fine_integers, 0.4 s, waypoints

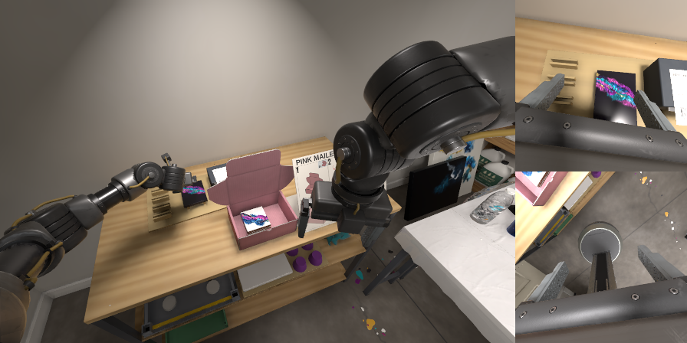R 373 -96 383, 0 0 -100, 0 -100 0, 110. L 685 424 132, 59 36 -72, 43 -90 -9, 110. Base. Camera 131 14 753, 73 11 -68, 16 -99 0
37300,-9628,38267,31407,9,21,11000,68510,42426,13170,-26511,-5572,-10290,11000,0,0,0

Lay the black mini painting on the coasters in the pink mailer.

37395,-9719,38219,31416,13,-13,11000,72639,40323,10033,-27031,-7214,-9780,11000,12,6,-2
